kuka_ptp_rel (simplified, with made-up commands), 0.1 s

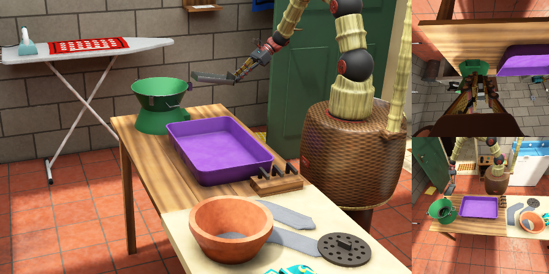R joints 87 27 32 84 -117 -63 -138, 279 -574 204, 79 9 -61, -10 99 1, 11. Torso joints 253. Base. Camera 1066 1553 926, -26 -87 -42, -96 28 1

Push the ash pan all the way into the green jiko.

PTP_REL {A1 1.39, A2 1.15, A3 1.24, A4 -0.25, A5 2.49, A6 0.89, A7 -1.93}
GRIP(0.0)
